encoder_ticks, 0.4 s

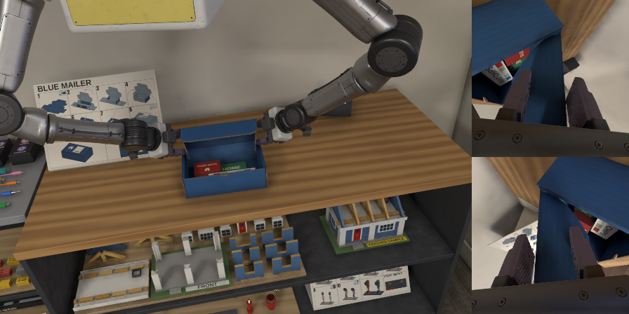R joints -6 55 -66 102 30 2 -68, 203 -198 141, 36 70 -61, -72 -21 -66, 45. L joints -36 21 -44 103 -63 -22 4, 131 52 142, 67 -41 -62, 72 20 66, 45. Torso joints 761. Base. Camera -866 -370 824, 79 19 -58, 18 -98 -9
1983,2668,1302,3212,2394,2067,1271,45,1636,2285,1552,3225,1335,1803,2098,45,761,0,0,2048

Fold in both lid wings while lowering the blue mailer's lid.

1918,2627,1353,3138,2344,2196,1210,45,1620,2241,1568,3131,890,1797,2441,45,761,0,0,2048
